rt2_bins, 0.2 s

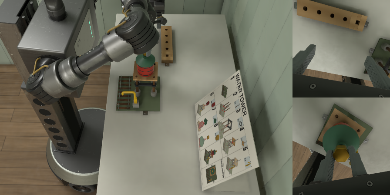R 362 72 1029, 0 0 -100, 77 -64 0, 28. L 389 330 992, 0 0 -100, 14 -99 0, 95. Base. Camera 504 -835 1989, -9 57 -82, 99 15 0

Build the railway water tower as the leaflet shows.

0 129 128 128 128 128 158 162 128 128 128 128 128 128 34 128 128 128
